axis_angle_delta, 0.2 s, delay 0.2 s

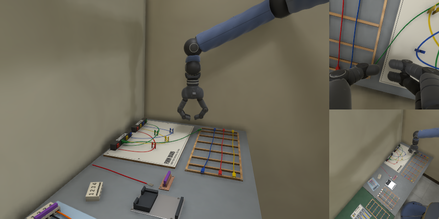R 492 -806 83, -6 1 -100, 100 1 -6, 17, tips 0 -20 159, 15 19 160, -15 19 160. Base. Camera 538 329 446, 8 -96 -27, -99 -10 4

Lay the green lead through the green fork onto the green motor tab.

position: -3.8 -3.5 -0.2; rotation: -0.03 -0.26 -0.96 14.7; gripper: 1.7; thumb: 0.0 0.1 0.0; index: 0.0 0.1 0.0; middle: 0.0 0.0 0.0
base: 0.0 0.0 0.0
